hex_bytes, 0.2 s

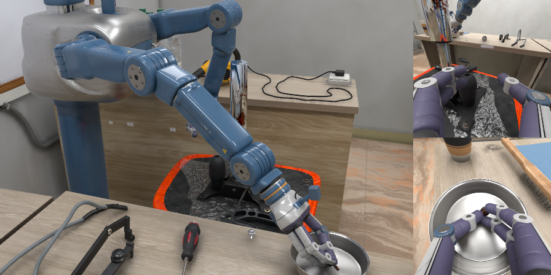R 229 567 655, 60 65 -46, -53 -10 -84, 0, tips 0 -7 145, 12 12 147, -12 4 146. L -13 567 1247, -3 14 -99, -100 0 3, 50, tips 0 34 145, 12 -33 147, -12 -33 147. Camera 1364, -1 42 91, 100 2 0

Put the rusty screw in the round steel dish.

800800800800800800FFF8007E780E80082F8148008008008008008008008008009A4800800800800800800800800800
